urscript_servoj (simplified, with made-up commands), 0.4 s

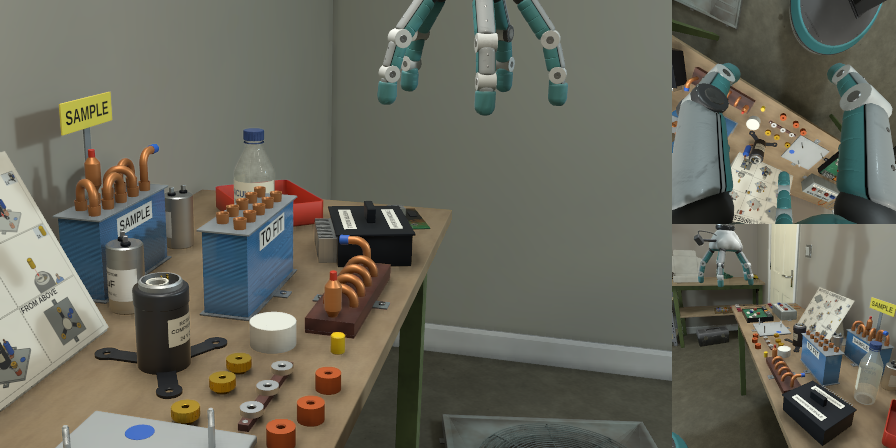R joints -11 16 114 0 50 -76, 521 90 310, 0 0 -100, 5 100 0, 155, tips 0 -86 147, 81 -27 147, 50 69 147, -50 69 147, -81 -27 147. Torso joints 760. Base. Camera 199 866 414, 50 -82 -29, -85 -52 1
servoj([-0.1910, 0.2812, 1.9927, -0.0010, 0.8694, -1.3258])
rq_move(4)
set_thumb([0.000, -0.086, 0.147])
set_index([0.081, -0.027, 0.147])
set_middle([0.050, 0.069, 0.147])
set_ring([-0.050, 0.069, 0.147])
set_little([-0.081, -0.027, 0.147])
set_torso([0.760])
set_base([0.000, 0.000, 0.0000])

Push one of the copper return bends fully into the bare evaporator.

servoj([-0.0284, 0.3765, 2.0278, 0.0096, 0.7364, -1.1742])
rq_move(51)
set_thumb([0.000, -0.073, 0.147])
set_index([0.065, -0.022, 0.147])
set_middle([0.040, 0.056, 0.147])
set_ring([-0.040, 0.056, 0.147])
set_little([-0.065, -0.022, 0.147])
